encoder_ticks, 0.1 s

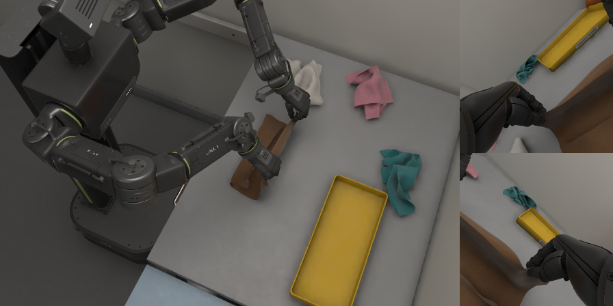R joints 109 13 -114 90 70 -64 86, 585 13 955, 0 0 -100, 100 -2 0, 0, tips 12 32 105, 21 40 105, 6 41 106, -8 36 47, -18 35 43. L joints 110 49 -115 103 68 -56 62, 589 210 955, 0 0 -100, -100 2 0, 0, tips 12 -32 106, 21 -41 105, 6 -44 106, -9 -36 47, -18 -35 43. Torso joints 664. Base. Camera 739 -562 2172, -20 42 -88, 91 41 -1
3292,2194,756,3072,2848,1314,3029,0,12,32,105,21,40,105,6,41,106,-8,36,47,-18,35,43,3303,2603,737,3220,2818,1409,2758,0,12,-32,106,21,-41,105,6,-44,106,-9,-36,47,-18,-35,43,664,0,0,2048

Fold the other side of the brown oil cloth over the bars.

3315,2209,765,3139,2848,1287,3069,0,17,64,88,15,26,98,3,25,96,-9,36,47,-18,35,43,3333,2640,726,3287,2812,1387,2780,0,17,-67,88,14,-26,98,3,-28,96,-9,-36,47,-18,-35,43,665,0,0,2048
